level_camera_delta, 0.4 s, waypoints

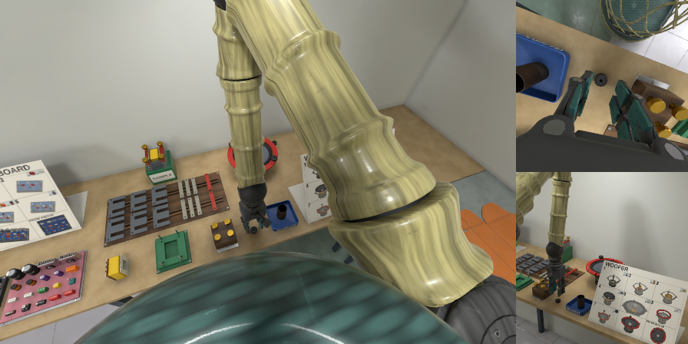R -18 774 357, -1 100 0, -93 -1 -37, 40. Base. Head -19 52. Camera 848, 0 79 62, 100 0 0

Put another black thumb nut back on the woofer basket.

R501553500500500500500 B500500500
